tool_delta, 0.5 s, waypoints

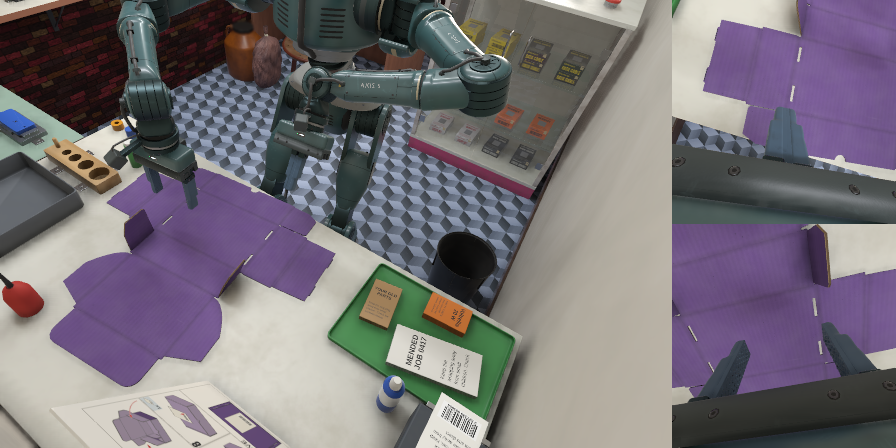R -281 585 582, -2 100 -3, -89 0 45, 79. L -51 577 622, -26 83 -50, -89 0 46, 0. Base. Camera 1495, 6 74 67, 100 -8 0

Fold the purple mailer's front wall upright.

R489492573500497500510 L383513527500512500501 B500500500
